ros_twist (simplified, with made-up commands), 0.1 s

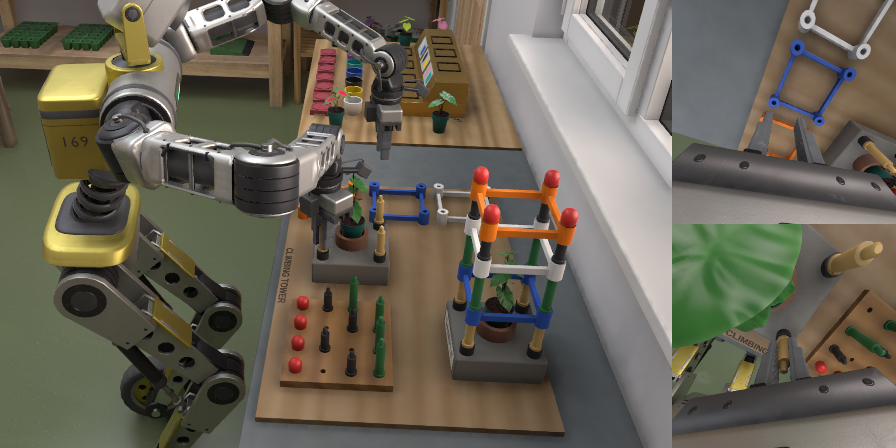R 366 -179 103, 0 0 -100, 57 -82 0, 14. L 539 101 141, 0 0 -100, 0 -100 0, 30. Base. Camera 221 -1229 854, 13 82 -56, 99 -14 3

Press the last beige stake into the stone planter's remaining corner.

right_twist: {linear: {x: -0.002, y: 0.000, z: -0.055}, angular: {x: 0.00, y: 0.00, z: 0.00}}
right_gripper: {position: 0.000}
left_twist: {linear: {x: 0.000, y: 0.000, z: 0.000}, angular: {x: 0.00, y: 0.00, z: 0.00}}
left_gripper: {position: 0.030}
cmd_vel: {linear: {x: 0.000, y: 0.000}, angular: {z: 0.00}}
